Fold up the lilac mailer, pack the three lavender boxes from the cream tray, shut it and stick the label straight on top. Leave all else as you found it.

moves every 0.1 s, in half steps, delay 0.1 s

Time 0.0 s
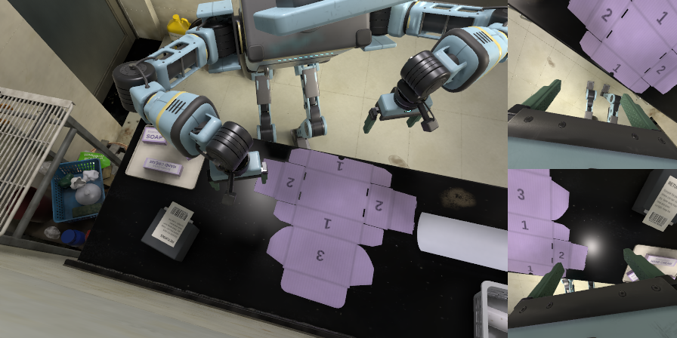C567 R481687314501600500401501488110e424647364 L582689353500600500401500487110e647648393

hold
R500496500e500506496 L500496500e500508496
R500484500e500514491 L500484500e500518487
R501470502e501514488 L500470500e498516483
R500458500e505504488 L501458502e496506484
R500448500e509494491 L501450502e493496486
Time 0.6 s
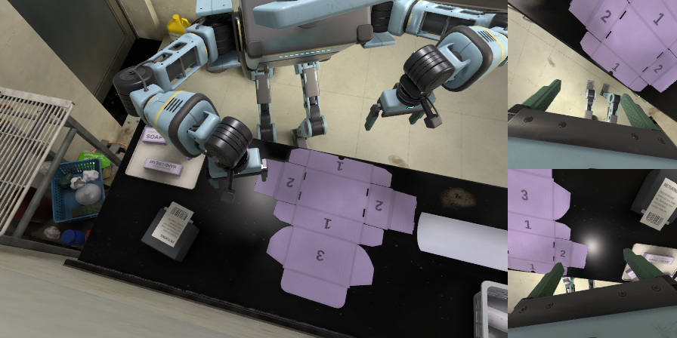C567 R481682315501600500401501488110e424649362 L581684353500600500401500487110e647650391

R500444500498500501500e511486492 L500446500499500498500e489488488
R500452500e511482494 L500452500e491482491
R500456500e510480497 L500456500e492478493
R502458499e510478497 L500458500e493480495
R503460501e510478497 L500460500e494478497
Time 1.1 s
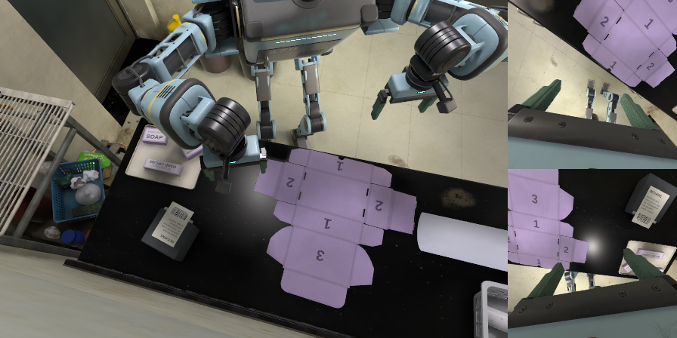C567 R480668315500600499401500489110e427645360 L582670354500600499401500487110e644646388

R500460500e508478498 L499462498e494478497
R500458500e507472501 L499458498e494476497
R500460500e505464502 L500460500e495476498
R500460500e505460504 L500460500e496472500
R499464498e502466504 L500464500e496470500
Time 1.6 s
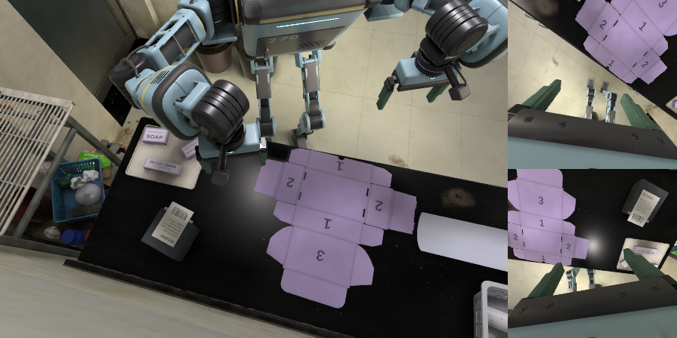C567 R480657315500600499401500489110e429637360 L582659354500600499401500487110e642640387

R502478499502500499500e500470504 L500476500e500472504
Re499482503 L499490498501500502500e500482504
R499502498 L500502500
hold
hold
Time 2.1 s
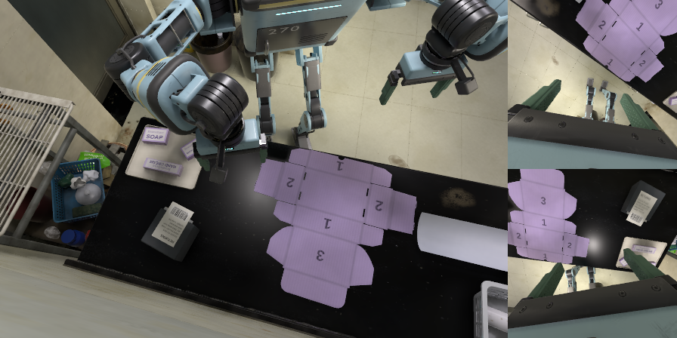C567 R480653314501600500401501489110e429631361 L581655353500600500401500487110e642634388

L500496500
hold
B500502496
B501507489
B503514480
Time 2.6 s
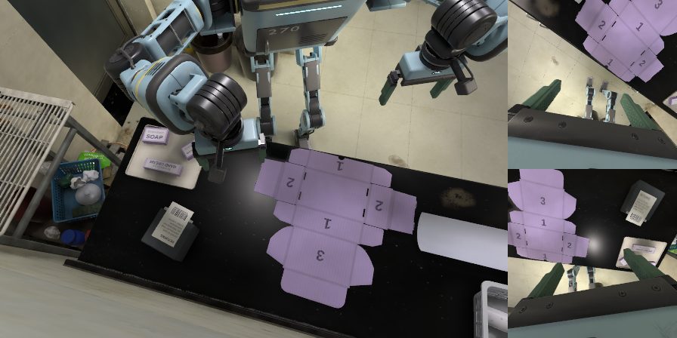C567 R480653315501600500401501489110e429631361 L581655353500600500401500488110e642635388

B504520471
B504525464
B505529458
B506532453
B507534449
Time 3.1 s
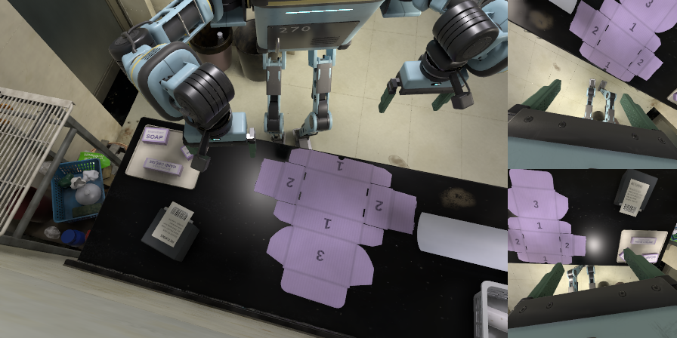C567 R474653321501600500400501502110e430631372 L580655346500600500400500501110e644635374

B507535448
B507534449
B507533452
B506530456
B505526462
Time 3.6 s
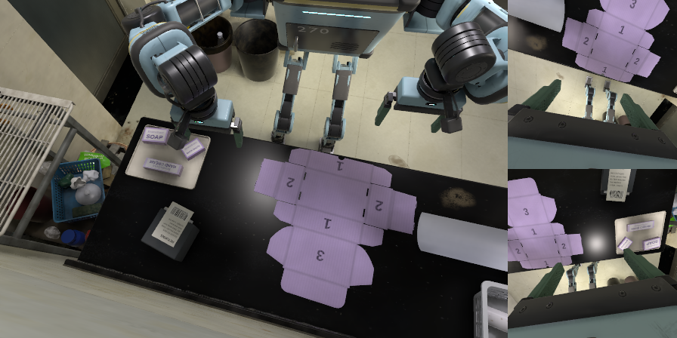C567 R468653330501600500402501521110e433631389 L576655334500600500402500520110e644635350

B504521468
B503516476
R498500501 B502510485
hold
hold
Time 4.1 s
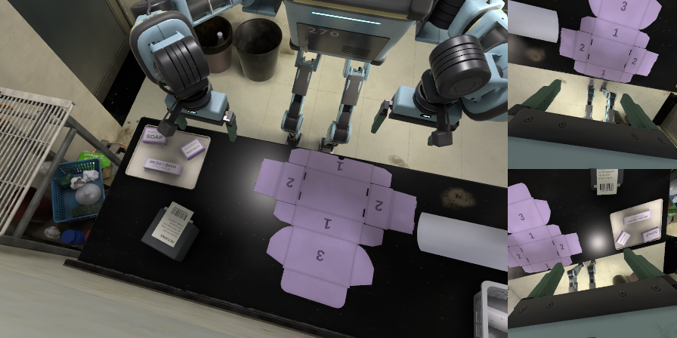C567 R465653335500600500405501530110e437631398 L573655329499600500404500529110e642635336

hold
hold
hold
hold
L498500501
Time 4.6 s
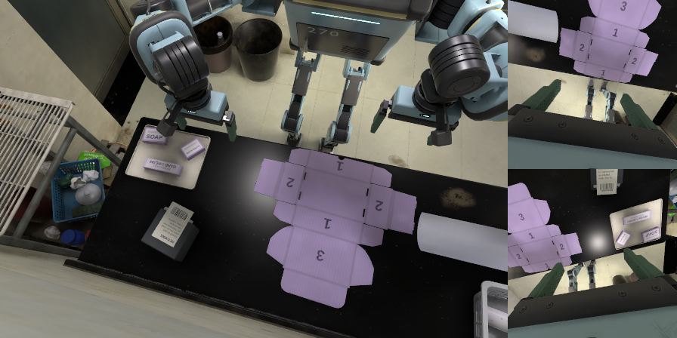C567 R465653335500600500405501530110e437631398 L573655329499600500404500529110e642635336

L496502505504500503500
L489504510507500505500
L485504515509498509500e503500501
L481506519512498510500e505498502
L477506525515498512500e503502501
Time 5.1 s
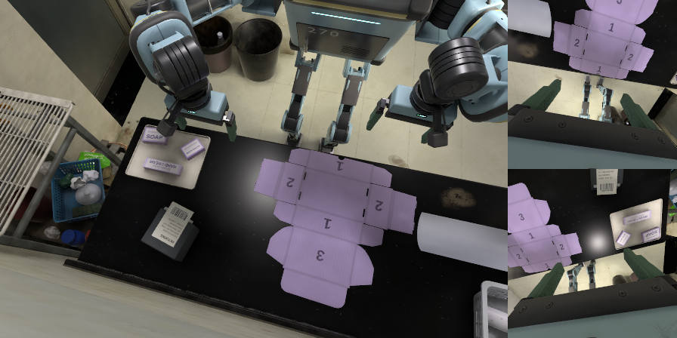C567 R465653335500600500405501530110e437631398 L570656332495600505404494528110e642635336

L471504531520498517500e503504501
L468502537524496519500e505504502
L465502541528494519500e507510501
L462496545531492520500e507510501
L457488547536488522500e507510501
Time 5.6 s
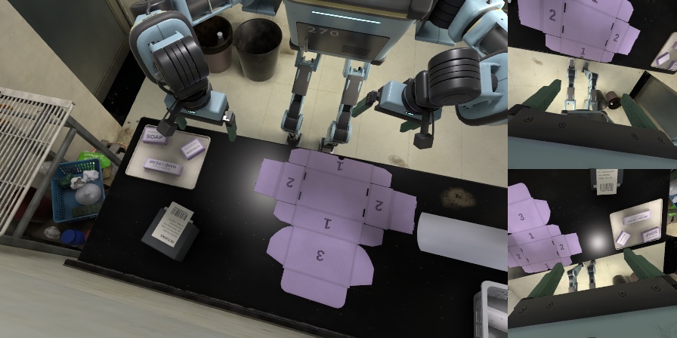C567 R465653335500600500405501530110e437631398 L562657342479594526406473521110e644636336

L454480551540486524500e508504503
L454474551544484524500e508506503
L453464547549482524500e508508503
L451456544554478521500e507516501
L451444535559474521500e508510503
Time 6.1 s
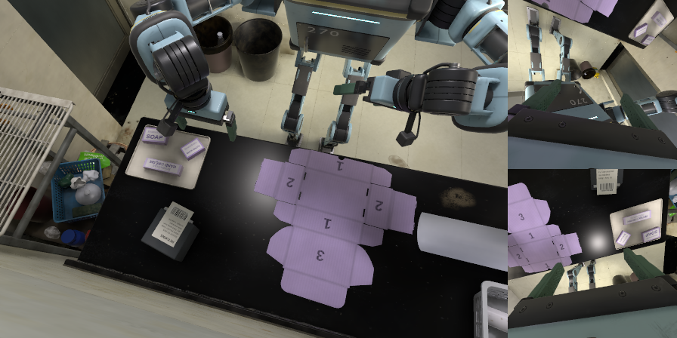C567 R465653335500600500405501530110e437631398 L549649355455570555413451491110e646638337

L452438525562472519500e511510503
L452428512564468518500e511512503
L453428496569466516500e508514503
L455424478574464511500e511512503
L458428459577462509500e511512503
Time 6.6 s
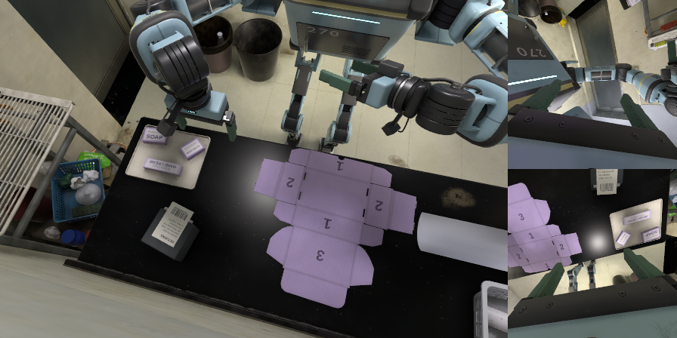C567 R465653335500600500405501530110e437631398 L536631358428522566431461439110e648641338

L462434441580462506500e511514503
L467444425582462502500e511514503
L471458409585460498500e509510504
L474480399588460495500e506510503
L479500391588460492500e509508504
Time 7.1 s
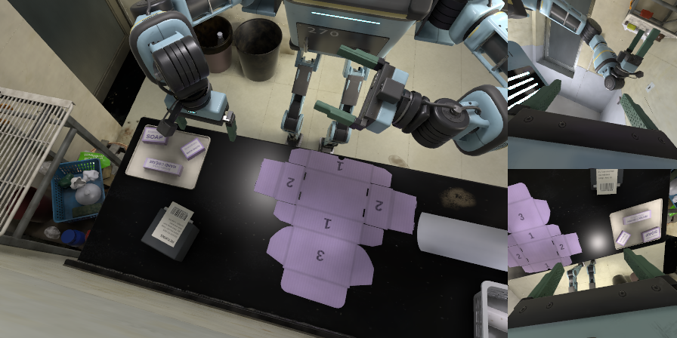C567 R465653335500600500405501530110e437631398 L527616339408480535461522411110e650644338

L486528388590460487500e508510503
L493548391589462485500e508510503
L499570399587464481500
L507590410585464478500
L514610423585464476500
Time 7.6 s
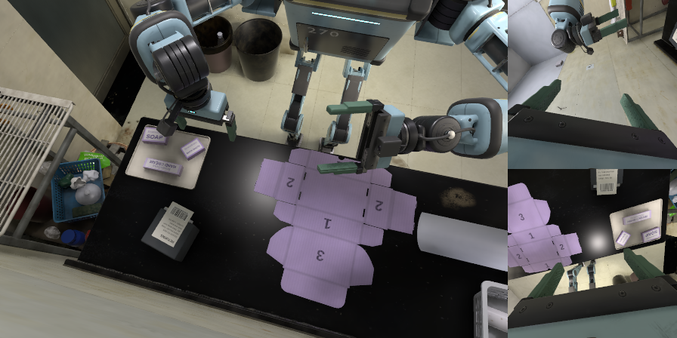C567 R465653335500600500405501530110e437631398 L524628310402487483497588452110e652646339

L520624440581466473500e501510502
L528630454577468471500e501510502
L534634471572468469500e500510500
L540636486566470467500e497514499
L546628498561472466500e497512499
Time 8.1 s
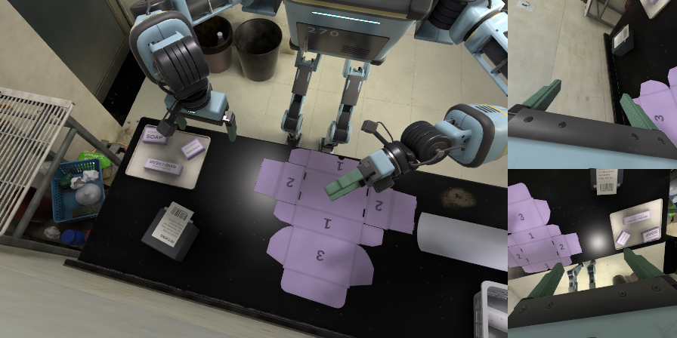C567 R465653335500600500405501530110e437631398 L531663297415535461526593526110e653649340

L550620510557474466500e497510499
L551614521554476465500e495512498
L552604527548476466500e495510498
L554594530544478468500e496514500
L555582532540480468500e496516500
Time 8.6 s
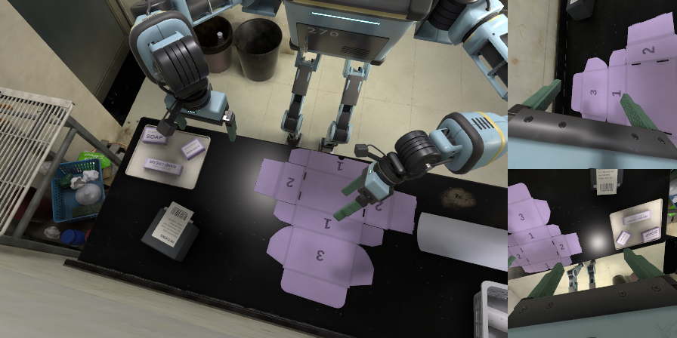C567 R465653335500600500405501530110e437631398 L546694302441576471538557573110e652652340

L553568536536484470500e496514500
L549560538533486472500
L545552535529486474500
L542544532524488476500
L538534530520490478500
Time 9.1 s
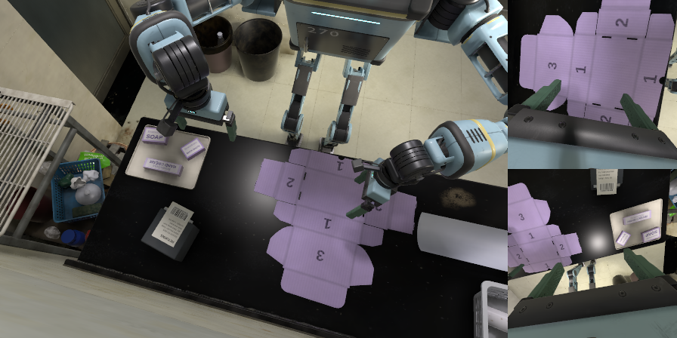C567 R465653335500600500405501530110e437631398 L559711311467594491536521591110e651656340

L533526528519492481500e496512500
L525520523517494484500
L521516518511496487500
L518512513509496491500
L512508510506498495500
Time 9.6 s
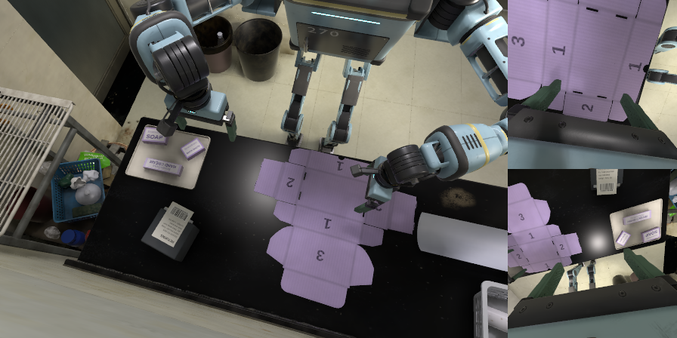C567 R465653335500600500405501530110e437631398 L567717317482598504532502595110e651658340

hold
hold
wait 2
R527548483492500502460e496498502 L500500500499500498497
R553598468485500506460e496510502
R561618461483500507460e505528488 L500500500
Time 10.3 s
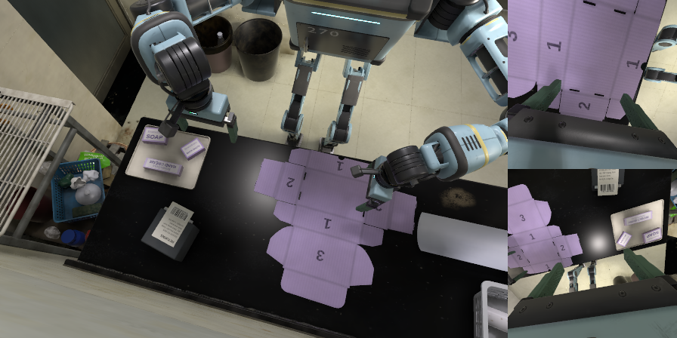C567 R467657333500600497405501530106e437631398 L568718318484599505531500595107e650658340

R563616460482500505460e510544481
R563614460482500505460e517554476
R563616460482500505460e524564472
R565614461482500505460
R564614462482502505466
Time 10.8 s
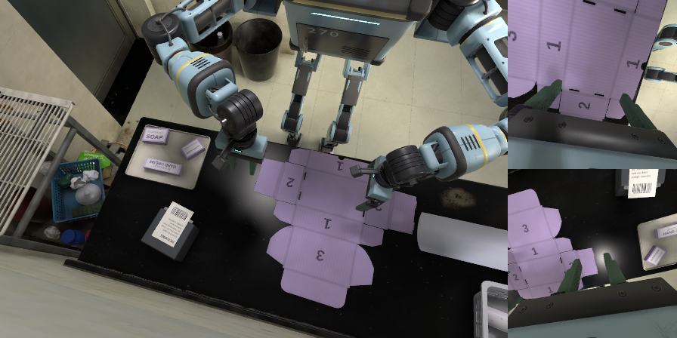C567 R484688323494598482405500530034e441643393 L568718318484599505531500595107e650658339

R563616460482502505500
R559608462482500505500
R535566477488500504500
R511522492494500501500
hold
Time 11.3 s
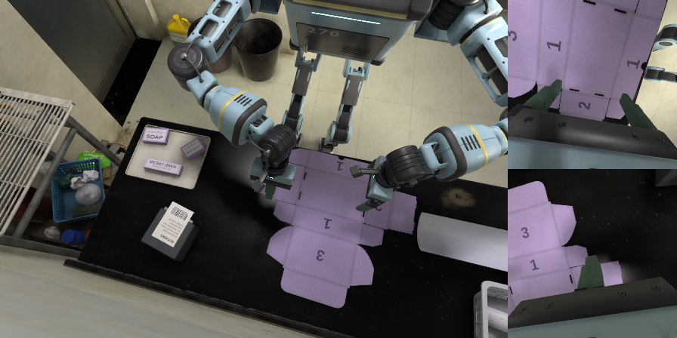C567 R499716313489594469405499531000e451658385 L568718318484599505531500595107e650658339

hold
hold
hold
R497546495e506516499 L479538502505498513500
R495590491502498499500e512538501 L461572503509498525500
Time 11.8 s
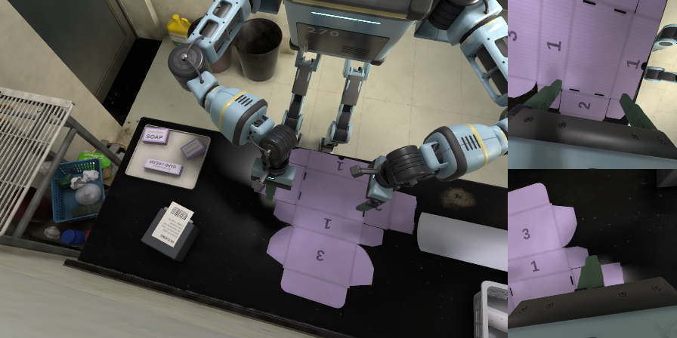C567 R499716313489594467405500531000e451658386 L567719318483598505531500595107e650658339

R498592492e514544502 L463578503509498525500
R501566493e513532500 L474562502505498518500
R505550497 L488550502
R506542499 L498540501499500503500
R504524498 L500522500
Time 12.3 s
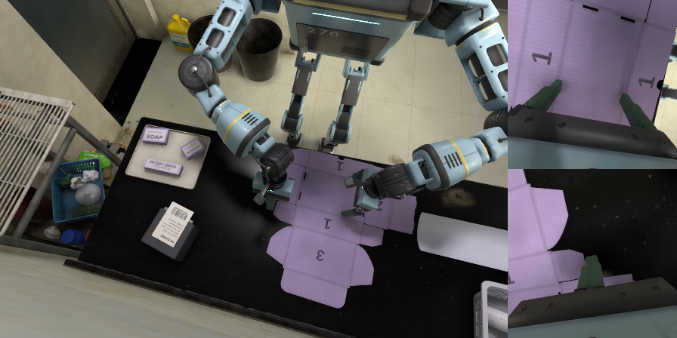C567 R499737312490594468405500530000e455667385 L560736319468594510530500596107e649669342

R502508499 L500512500500500500500
hold
hold
R512504496 L500514500
R521500493
R521500493 L500516500
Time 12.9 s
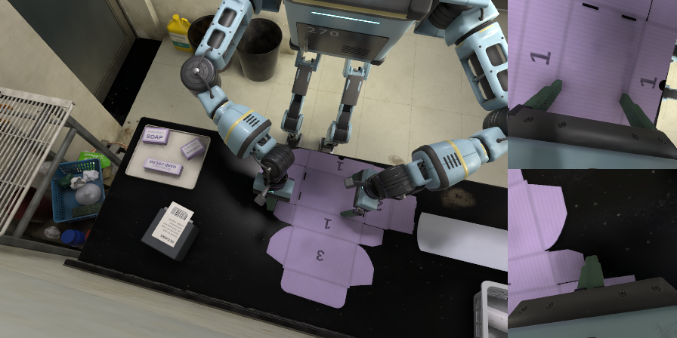C567 R499738312489594468405499530000e456669385 L560737319467594510530500595107e649670342

hold
R512500496 L500516500
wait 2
R510500497
R508498498
R510486497
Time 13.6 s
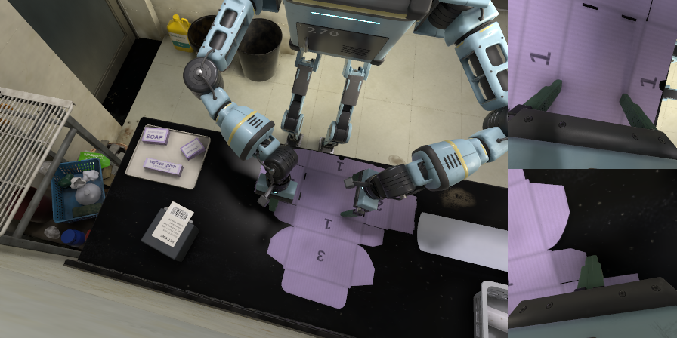C567 R500738311488594468405499531000e458669384 L560737319467594510529500596107e649670342

R512470496
R520458494
R528454492
R537456489e517476484
R544464488e524478481
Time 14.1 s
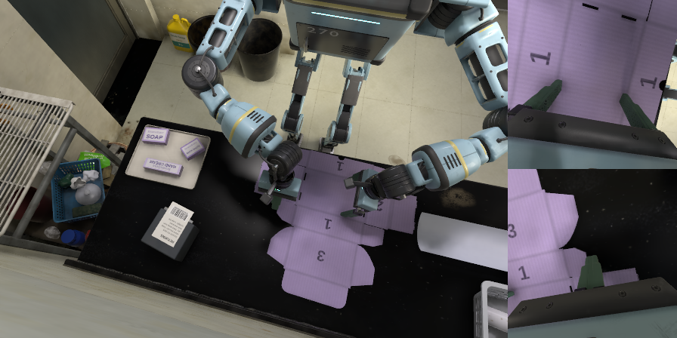C567 R503729310489594468405499531000e458666383 L560737319467594510529500596107e649670342

R549476486e533486481
R553486486
R552494482
R550502483
R548512484
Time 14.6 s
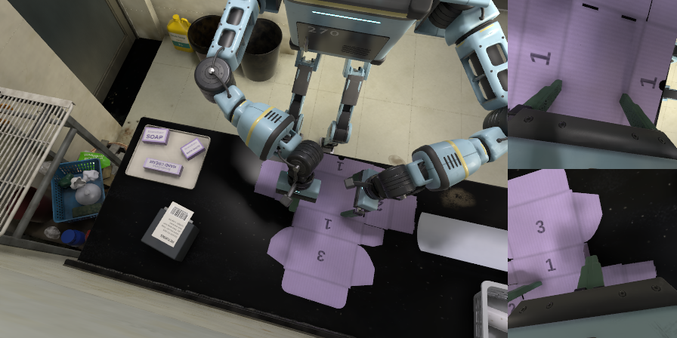C567 R516724306490594468405500530000e467663378 L560737319467594510529500596107e649670342

R546520485
R540530486
R534538487
R524544490
R517546493e524516499
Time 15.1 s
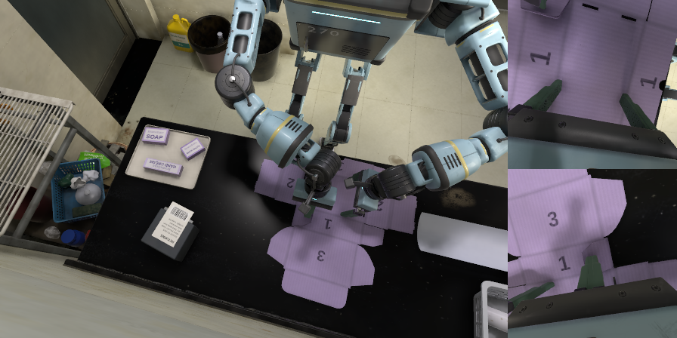C567 R527731303490594468405500530000e480666375 L560737319467594510529500596107e649670342

R507530496
R501504497
R492470502
R482434505
R465416511
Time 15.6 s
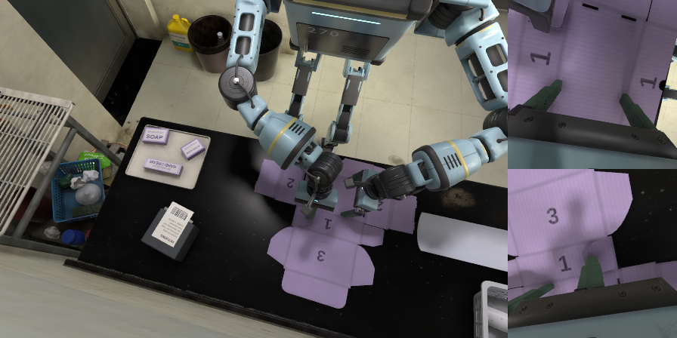C567 R528731303490594468405500530000e482667374 L560737319467594510529500596107e649670342

R449422522
R434462541e416476526
R426504561e408494539
R423526572
R422530575
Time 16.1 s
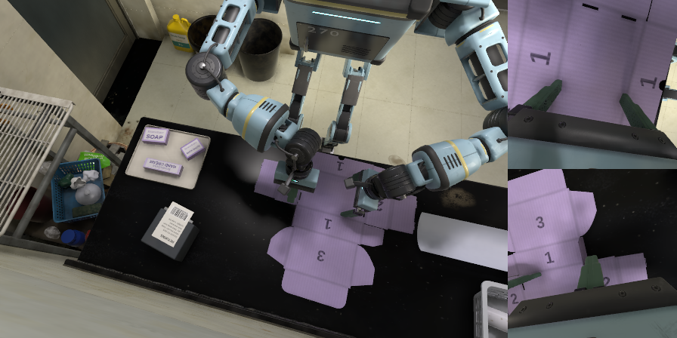C567 R512720314490594467405500530000e462660379 L560737319467594510529500596107e649670342

R421532573
R423532572e422508566
R425532573e427500568
R428532569
R447534550
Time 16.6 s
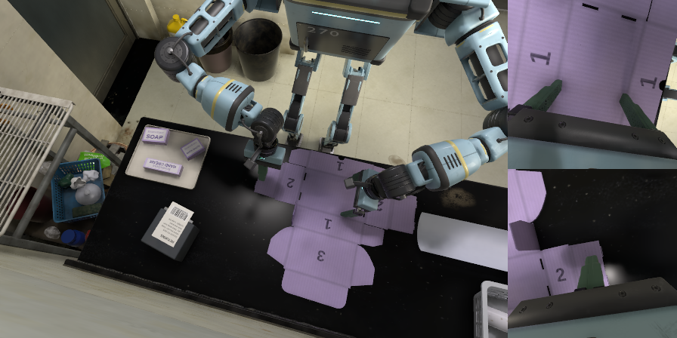C567 R491728335490594467405500530000e439663397 L560737319467594510529500596107e649670342

R472536528
R494540510
R504540500
R517526493
R524508490
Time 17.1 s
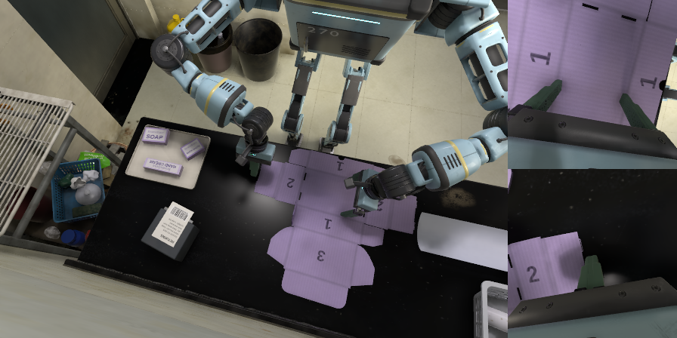C567 R487737340490594468405500530000e434667405 L560737319467594510529500596107e649670342

R517502493
R511502494
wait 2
R509500495
R509498495
R511486494
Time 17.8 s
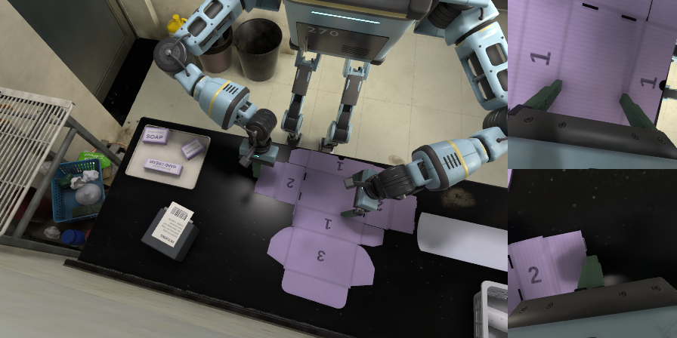C567 R488738340488594468405499531000e436668403 L560737319467594510529500596107e649670342

R512470494
R519458492e502478490
R527452491e505476484
R536454488e513480477
R543462487e519486472
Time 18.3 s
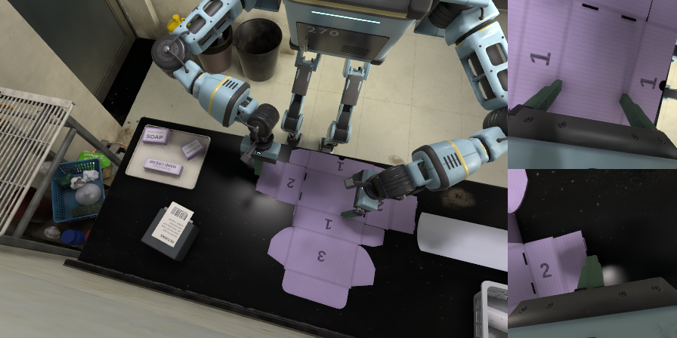C567 R491729339489594468405499530000e436664401 L560737319467594510529500596107e649670342

R550472483
R552482484
R536494488
R514500497
R496486518504500498500
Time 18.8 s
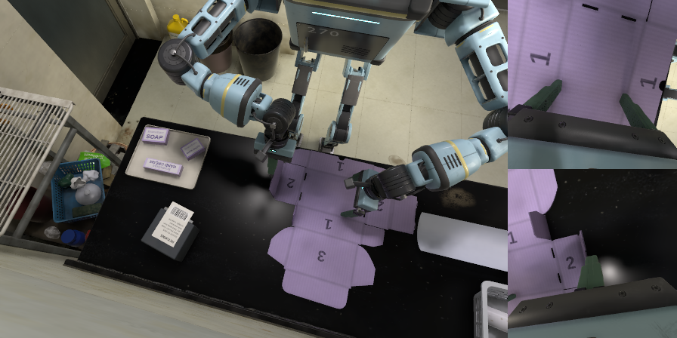C567 R501721336489594468405500530000e442662393 L561737319467594510529500596107e649670342

R493468542510500497500
R509472570518500495500
R533494584523500492500e497498504
R543538573520500494500e509516495
R541570548512500496500
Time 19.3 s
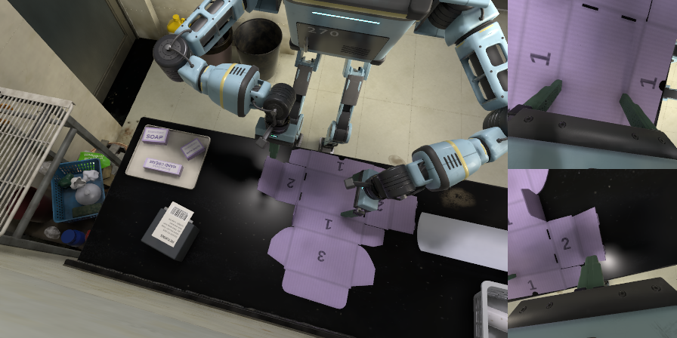C567 R504717349493597478405500530000e440660396 L560737319467594510529500596107e649670342

R532580526
R521570509502500499500
R513558502
R508546498
R505526497
